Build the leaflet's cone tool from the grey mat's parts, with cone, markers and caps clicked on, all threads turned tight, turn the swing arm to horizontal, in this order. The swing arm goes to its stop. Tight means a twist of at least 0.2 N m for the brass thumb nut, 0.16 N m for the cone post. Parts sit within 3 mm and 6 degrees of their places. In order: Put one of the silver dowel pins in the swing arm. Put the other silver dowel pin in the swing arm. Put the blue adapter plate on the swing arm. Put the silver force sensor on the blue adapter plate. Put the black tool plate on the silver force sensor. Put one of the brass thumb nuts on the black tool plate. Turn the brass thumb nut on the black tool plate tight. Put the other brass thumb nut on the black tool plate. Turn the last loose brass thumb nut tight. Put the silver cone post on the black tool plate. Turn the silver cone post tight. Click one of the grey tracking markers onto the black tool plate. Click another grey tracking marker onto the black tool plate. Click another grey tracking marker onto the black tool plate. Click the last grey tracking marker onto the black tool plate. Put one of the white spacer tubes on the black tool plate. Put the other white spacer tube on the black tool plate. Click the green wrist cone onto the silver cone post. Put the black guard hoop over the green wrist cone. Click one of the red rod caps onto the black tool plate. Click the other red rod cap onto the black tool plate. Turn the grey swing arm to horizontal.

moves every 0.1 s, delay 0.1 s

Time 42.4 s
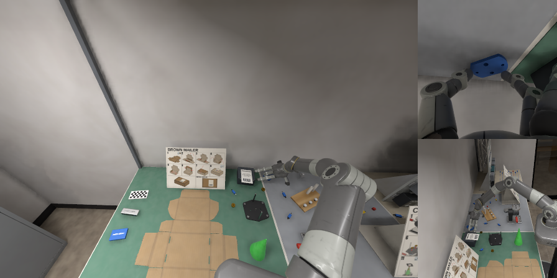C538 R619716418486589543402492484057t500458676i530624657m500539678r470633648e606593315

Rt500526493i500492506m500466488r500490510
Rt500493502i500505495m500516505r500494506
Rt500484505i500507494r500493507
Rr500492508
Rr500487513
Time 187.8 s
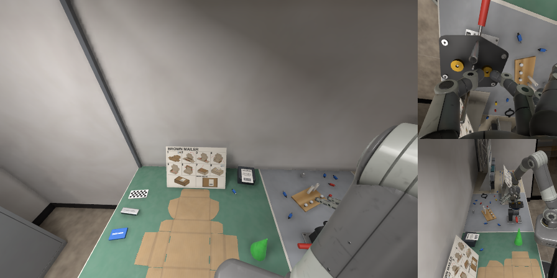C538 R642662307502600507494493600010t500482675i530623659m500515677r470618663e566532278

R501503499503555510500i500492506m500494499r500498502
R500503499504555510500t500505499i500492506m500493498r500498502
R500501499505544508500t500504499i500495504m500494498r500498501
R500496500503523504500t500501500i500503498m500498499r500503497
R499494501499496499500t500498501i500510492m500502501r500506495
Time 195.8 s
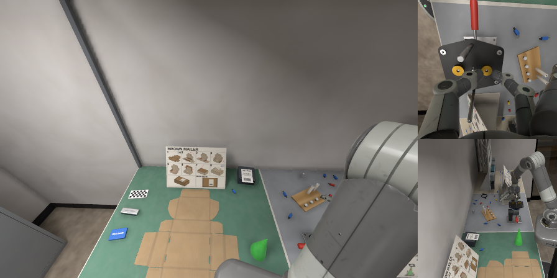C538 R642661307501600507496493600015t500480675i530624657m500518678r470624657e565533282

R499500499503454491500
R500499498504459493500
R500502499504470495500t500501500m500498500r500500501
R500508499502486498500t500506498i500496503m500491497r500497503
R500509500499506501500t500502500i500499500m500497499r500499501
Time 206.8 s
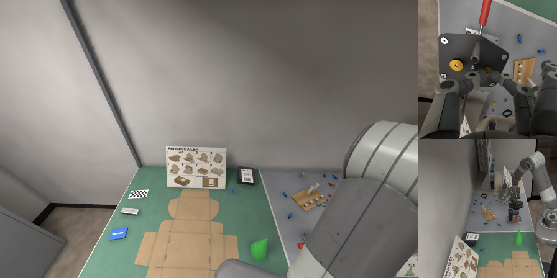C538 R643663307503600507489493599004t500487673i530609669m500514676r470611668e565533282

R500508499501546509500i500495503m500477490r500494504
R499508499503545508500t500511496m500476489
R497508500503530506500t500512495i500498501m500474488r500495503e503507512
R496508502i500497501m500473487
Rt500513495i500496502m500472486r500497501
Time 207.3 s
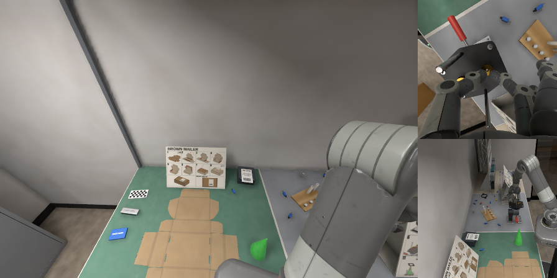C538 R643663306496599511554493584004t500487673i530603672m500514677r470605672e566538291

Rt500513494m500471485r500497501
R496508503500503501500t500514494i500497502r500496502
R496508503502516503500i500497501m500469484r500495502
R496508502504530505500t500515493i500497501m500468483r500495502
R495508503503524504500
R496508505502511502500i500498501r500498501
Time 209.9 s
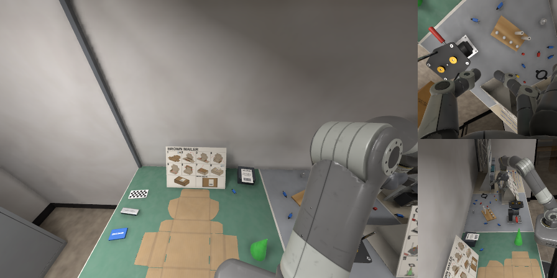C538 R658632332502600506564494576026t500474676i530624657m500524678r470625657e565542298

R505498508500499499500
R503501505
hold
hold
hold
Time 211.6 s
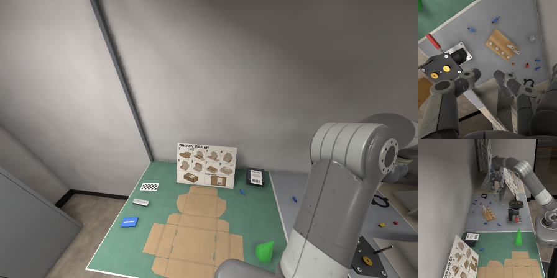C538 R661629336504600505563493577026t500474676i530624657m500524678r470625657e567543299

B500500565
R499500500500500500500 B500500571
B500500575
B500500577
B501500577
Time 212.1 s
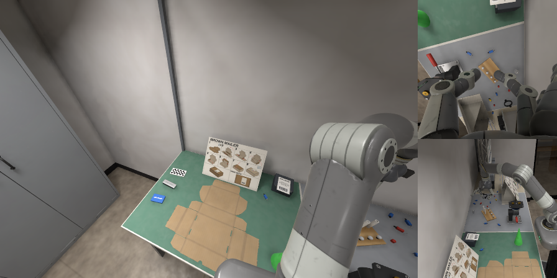C538 R660629336504600505562494578026t500474676i530624657m500524678r470625657e568543299

B501500576
B500500573
B500500569
B500500563
B500500556
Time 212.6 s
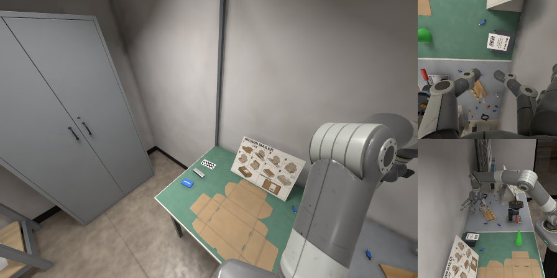C538 R660629336504600505562494578026t500474676i530624657m500524678r470625657e568543299

B500500548
B500500538
R501500499 B500500528
B501500517
R501500499e499502503
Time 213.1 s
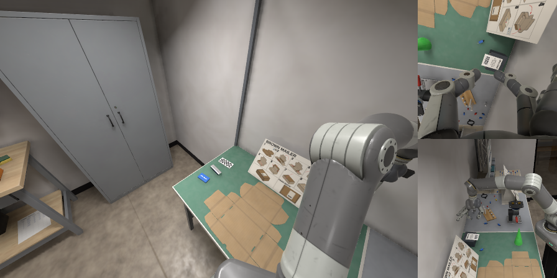C538 R660629336504600505562494578026t500474676i530624657m500524678r470625657e566543300

R501500499 B497500504
B491500508
B486499515
B481499521
R499500501 B475499525
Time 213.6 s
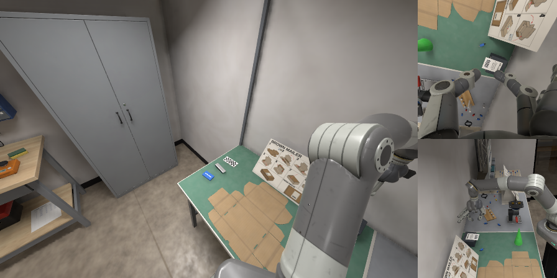C538 R661629335504600505563494578026t500474676i530624657m500524678r470625657e566544301

B470499530
R499499499 B465499536
B460498543
B455498549
B451498552
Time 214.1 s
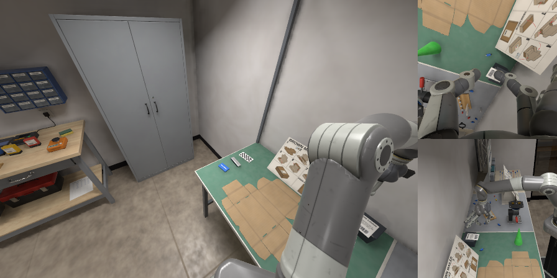C538 R660630336504600505562494578026t500474676i530624657m500524678r470625657e568544302

B448497557
R500500500 B444497563
B440496565
B437496570
B435495572
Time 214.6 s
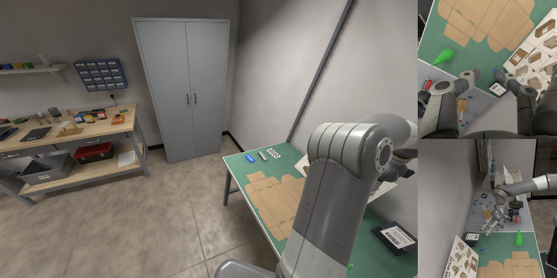C538 R660630336504600505562494578026t500474676i530624657m500524678r470625657e569544303

B433495574
B431495575
R500500499 B429495577
B428494579
B428494580
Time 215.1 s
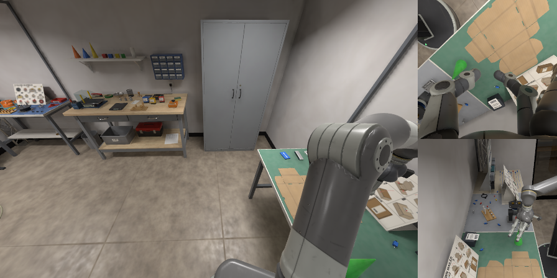C538 R660629336504600505562494578026t500474676i530624657m500524678r470625657e569544304

B428494579
B428494578
B429494577
B430494576
B432495574
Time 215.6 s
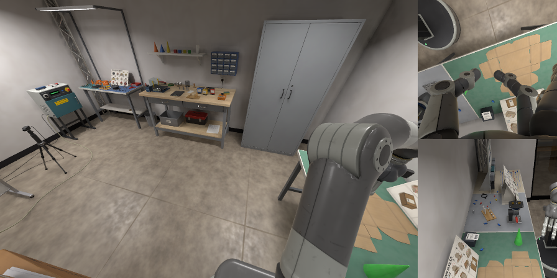C538 R660629336504600505562494578026t500474676i530624657m500524678r470625657e569544304

B434495570
B436495569
B439496565
B442496560
B445497557
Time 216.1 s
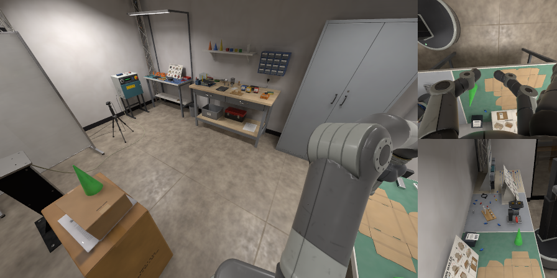C538 R660629336504600505562494578026t500474676i530624657m500524678r470625657e568544303

R501500500 B449497553
B453497549
B458498544
B462498537
B467499533
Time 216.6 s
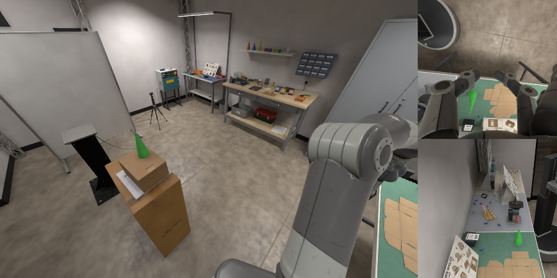C538 R660629336504600505562494578026t500474676i530624657m500524678r470625657e566544301

B472499527
R501500500 B478499521
R501501500 B483500515
R502501499 B488500510
B493500507
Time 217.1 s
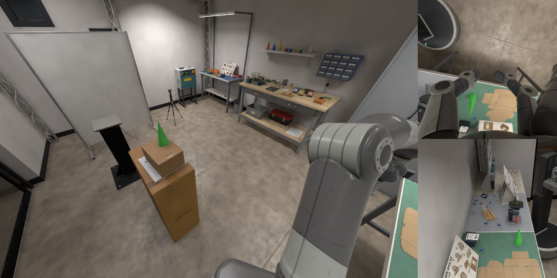C538 R661629336504600505562494578026t500474676i530624657m500524678r470625657e566544301

R500500501 B498500502
B501500496
B501500489
B500500482
B500500474
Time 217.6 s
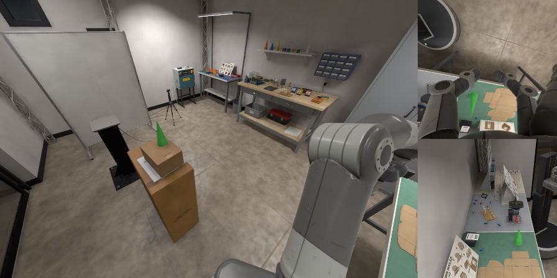C538 R661630336504600505562494578026t500474676i530624657m500524678r470625657e565544301

R501500499 B500500466
B500500459
R501500499 B500500452
B500500446
B500500441
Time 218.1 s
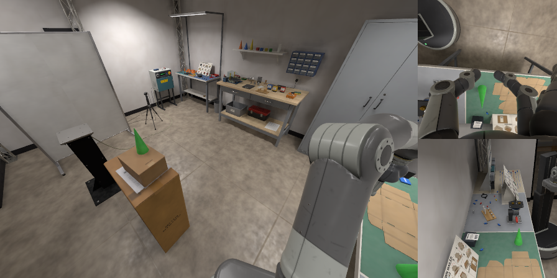C538 R661629335504600505562494578026t500474676i530624657m500524678r470625657e564544301

B500500437
R500500499 B499500432
R500500499500501500500 B499500428
B500500424
B500500422
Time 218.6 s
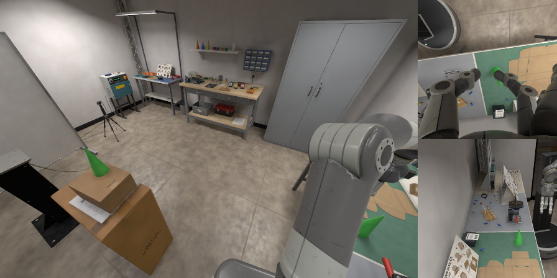C538 R661629335504600505563494577026t500474676i530624657m500524678r470625657e564544302

R500500500 B499500420
B499500419
B500500417
B500500417
B500500418
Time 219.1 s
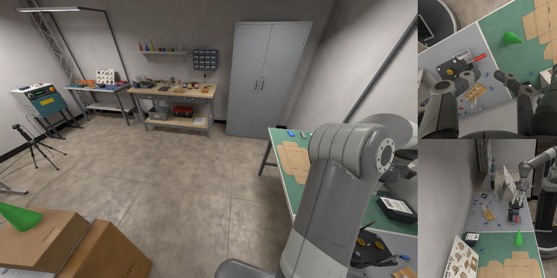C538 R661629335504600505563494577026t500474676i530624657m500524678r470625657e564544302

B499499420
B499499421
B500499423
B500499427
B499499432
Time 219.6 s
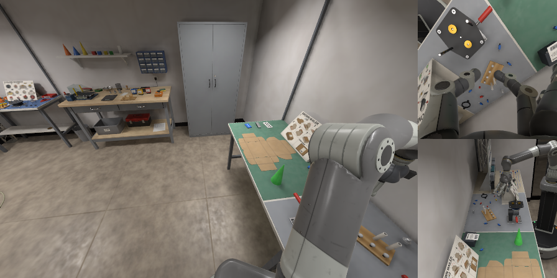C538 R661629335504600505563494577026t500474676i530624657m500524678r470625657e564544301

B499499436
B500499440
R500500501 B500499445
B499499452
B499499458
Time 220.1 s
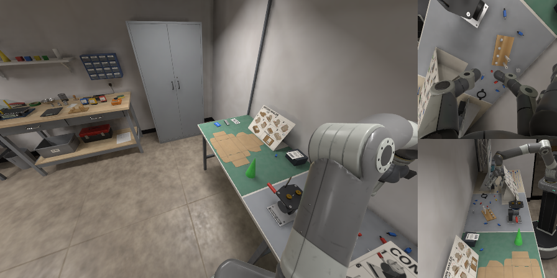C538 R661630335504600505563494577026t500474676i530624657m500524678r470625657e564544301

B500499464
B500499471
R499500501 B499499478
B499499485
R499499501 B500499492
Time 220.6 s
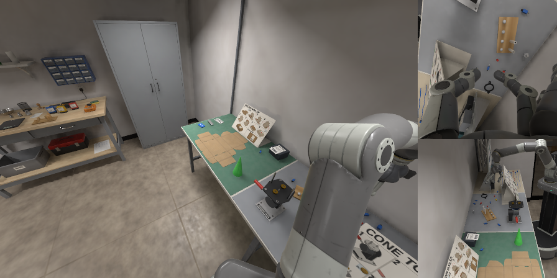C538 R661629335504600505563494577026t500474676i530624657m500524678r470625657e565544301

R500500502500499500500
hold
R499500499
hold
R500500500
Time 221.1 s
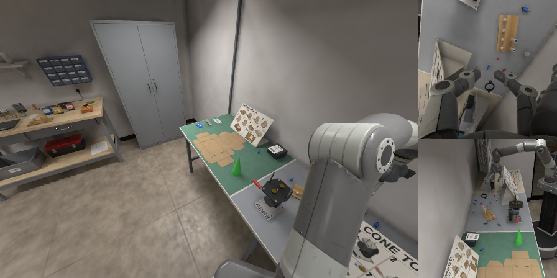C538 R661629335504600505562494578026t500474676i530624657m500524678r470625657e566544301

hold
hold
R500500500
R504503504499497499500
R508507508498494498500
R512515512498492497500
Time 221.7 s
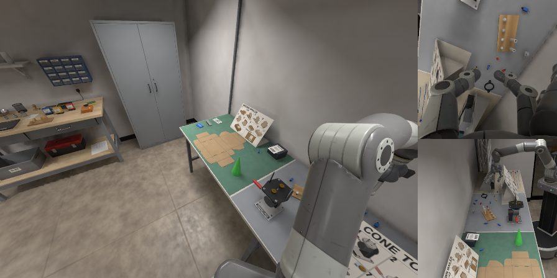C538 R661630336504600505562494578026t500474676i530624657m500524678r470625657e566544301

R514524515498490496500
R517531519497488495500
R521535522497486494500
R523537523497484493500
R524538523498483492500
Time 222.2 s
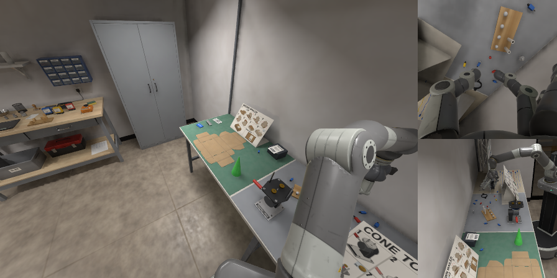C538 R670644345511599500543495590026t500474676i530624657m500524678r470625657e573554309

R523538525499482491500e511524517
R524538525499482491500
R524537525499482491500
R525536525500482491500
R525535525501482491500
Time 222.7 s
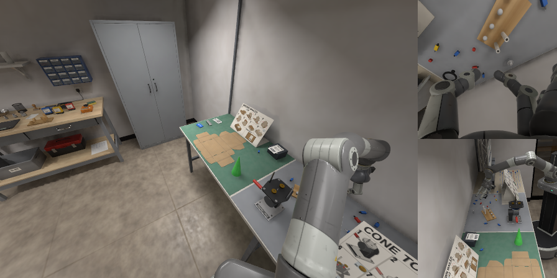C538 R684665358524597501510496599026t500474676i530624657m500524678r470625657e581568318

R526533526501481490500
R526531527502481490500
R526531526503481490500
R524533524504481491500
R521534522504482491500
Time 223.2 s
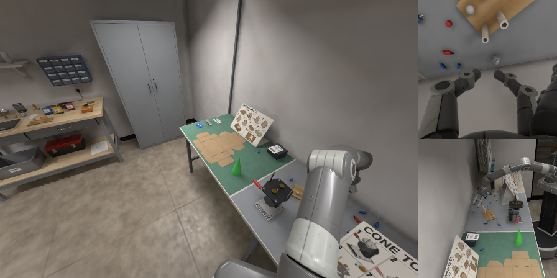C538 R698683373537592513474497597026t500474676i530624657m500524678r470625657e592581320

R518533518503485493500
R515532514503489495500e519526497
R512527510503493496500
R509521507
R505510504
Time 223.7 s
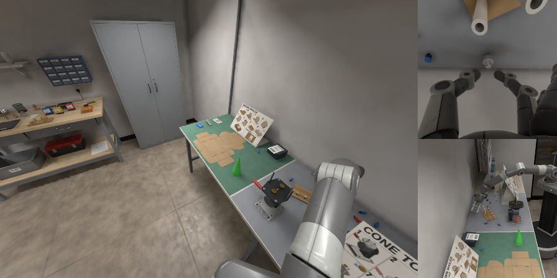C538 R707701382541587526451497587026t500474676i530624657m500524678r470625657e603596319

R502503502501499499500
hold
hold
R501505502
R503511504
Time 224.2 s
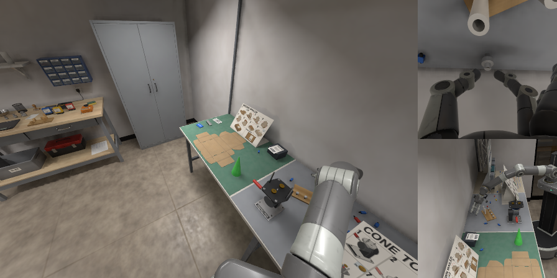C538 R709704383542586528450497587026t500474676i530624657m500524678r470625657e605599318

R505514504
R506513503
R506510502
R504507502
R502504502
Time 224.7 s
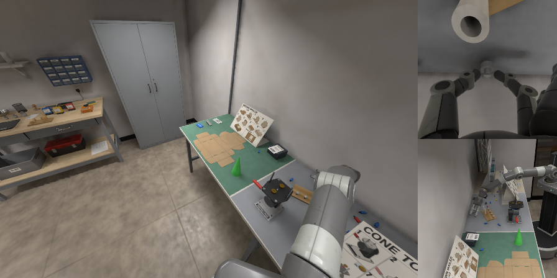C538 R712710385542586528450496587026t500474676i530624657m500524678r470625657e607607318

hold
R500499500
Rt500504500m500495500
Rt500505500
Rt500505500m500495500
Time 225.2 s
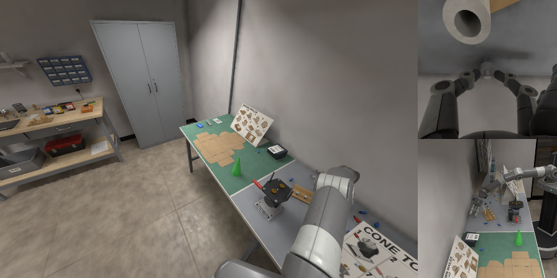C538 R712711385542586528450496587025t500475676i530624657m500523678r470625657e608609318

Rt500502500m500499500
Rt500504498i500498502m500492497r500498501
Rt500504498i500495504r500496504
Rt500505498i500493506m500492497r500494505
Rt500505499i500492506m500493498r500492506
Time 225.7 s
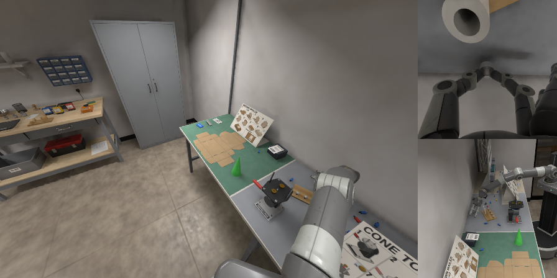C538 R712711385542586528450496587014t500480675i530621660m500517677r470622659e608609318

Ri500492506m500492498r500492506
Rt500506499i500492506m500490497r500492506
Rt500506498i500492505m500489496r500492505
R500500500t500508497i500492505m500487495r500492505
R500498500t500508497i500492505m500486495r500492505
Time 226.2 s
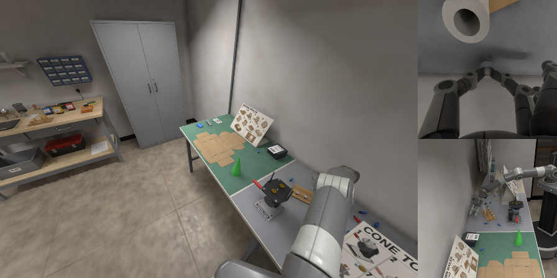C538 R712711385542586528450496587013t500481675i530609668m500517678r470610668e608609318

R500494500i500493504r500492505
R497485499500501500500i500492504m500487495r500492505
R492478499500502500500i500493504r500493504
R483474498500505500500t500508497i500494503m500486494
R475472496500507500500r500497501
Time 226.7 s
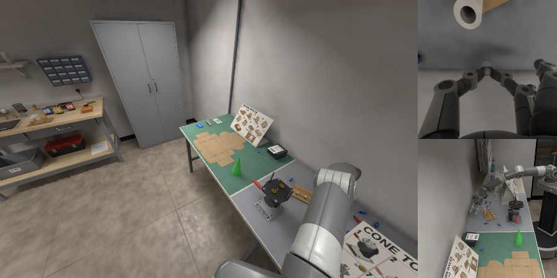C538 R710704385543586527452496588012t500481675i530598674m500517678r470599675e605603319

R466470495500509500500i500497501
R460470494499511501500t500510497m500483493r500498501
R456471493499512501500t500512496m500480491r500498501
R455472493499513500500t500513495m500477490e444474515
R455473492499514500500t500515494m500474488e442481514
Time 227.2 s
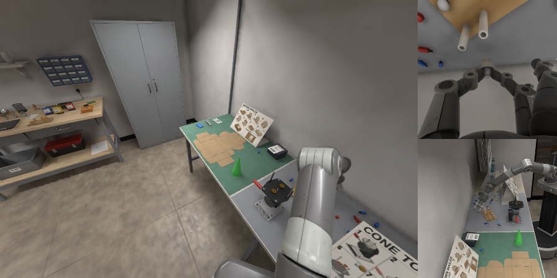C538 R689688382547586519470495595012t500482675i530595676m500517678r470596676e585581324

R453473493499514500500t500516494i500501500m500472487e443484510
R453475492498513500500t500517493m500471486e444487507
R453476492499513501500m500470485e445490505
R453477492499514501500i500499500e446493502
R453477491499514500500e448496500
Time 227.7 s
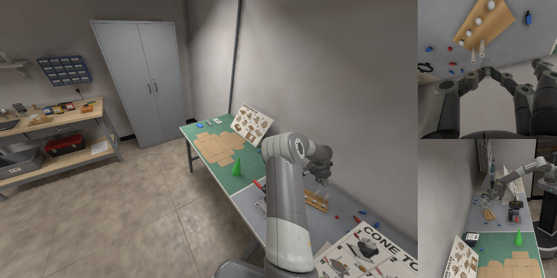C538 R664674377550586508494495600011t500483675i530596676m500517679r470595676e555571329

R452478491498513500500
R452478491498513500500
R453478491499514500500
R452478491499514500500
R452479491499514500500e458503490
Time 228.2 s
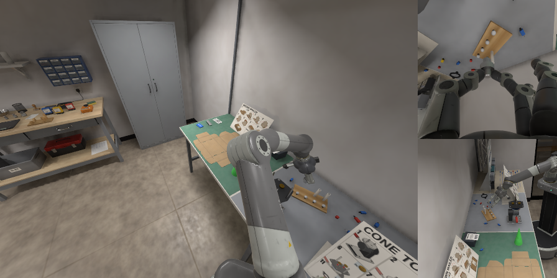C538 R637662372550586495519495598011t500483675i530595676m500517679r470595676e527568325

R452480491499514500500e461504489
R452481490498513501500e464503487
R452482488498513501500
R453487487499513500500
R455492485499513500500
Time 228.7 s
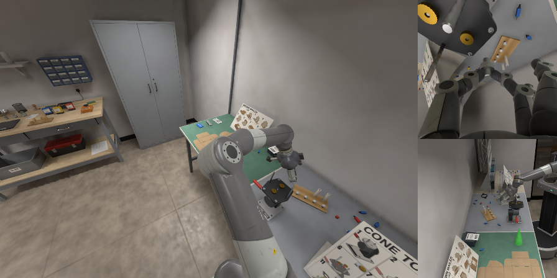C538 R611651366547587483542495591011t500483675i530595676m500517679r470595676e506567318

R460498484499512500500
R468503486499509500500m500469484
R477509489498506501500e485509496
R486512493499504501500
R494509497t500513495m500472486r500499500
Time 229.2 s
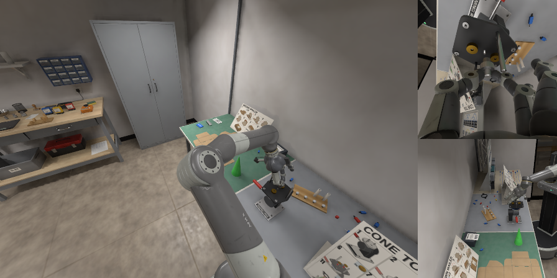C538 R593653358544586475556496583011t500483675i530595676m500517679r470595676e493569311

R498502499499501500500t500512496i500499501m500475488
Rt500506498i500498501m500483492r500498501
R500500501i500499501m500484493r500499500
Rt500506498
R500502501r500501500
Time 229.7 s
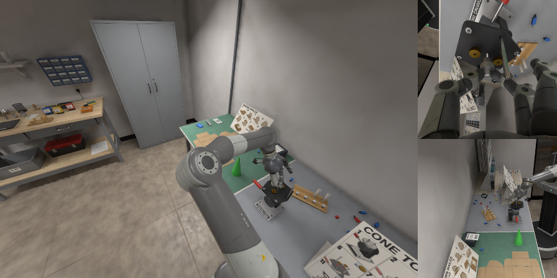C538 R592654358543586474557496582012t500482675i530594677m500517679r470593677e491571311

R500503501
R500505501
R500506500
R500506499
R500507499t500507497i500501499m500483492
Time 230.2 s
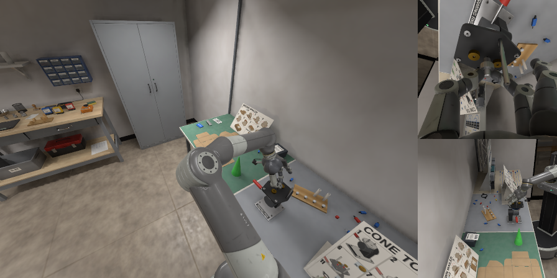C538 R592656358543586474557496582012t500482675i530594677m500517678r470594677e492572312

Rt500509497m500480491r500500499
Rt500511496m500477489
Rt500512496m500474488
Rt500514495m500471486r500501500
Rt500516494m500469484
R500502499t500517493m500470486
R500498499
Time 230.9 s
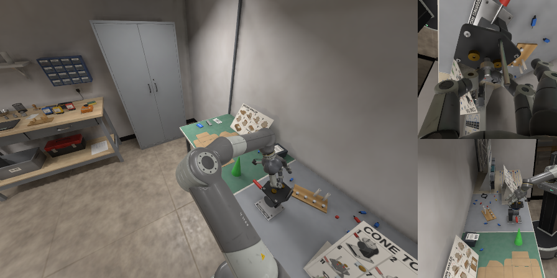C538 R592656359544586474557496582011t500483675i530595676m500517678r470595676e491572312

R501495499
R501493500t500514494i500499500m500473487r500499500
R500495500t500509497i500499501m500482492r500498501
Rt500506498m500485494r500499500
hold
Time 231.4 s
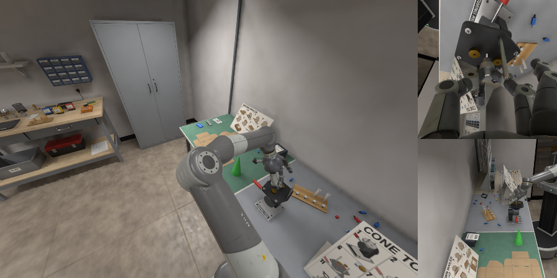C538 R592654358543586474557496582011t500483675i530594676m500517679r470594677e492571311

hold
R500502500r500501500
R500504500
R500506500
R500507500
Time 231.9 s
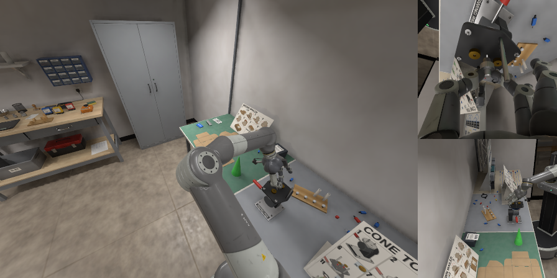C538 R592655358543586474557496582011t500482675i530594677m500517679r470595677e492571311

R500506500
R500507500t500508497i500501499m500484493
Rt500510496m500481491
Rt500511495m500478490
Rt500513495m500475489
